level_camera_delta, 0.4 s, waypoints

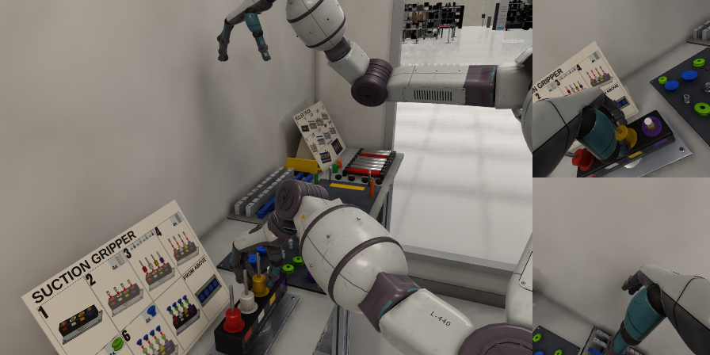R -69 87 1225, 0 100 0, -91 0 42, 119, tips 21 -14 152, 30 130 154, 6 130 155. L -39 557 787, 2 100 0, 93 -1 -37, 27, tips 22 -35 153, 34 -83 154, 9 -81 154. Base. Camera 670, -1 36 93, 100 4 0

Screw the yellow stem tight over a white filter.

R499501501500500500500 L500499502498420501498t500501500i500504500m500504500 B500500500
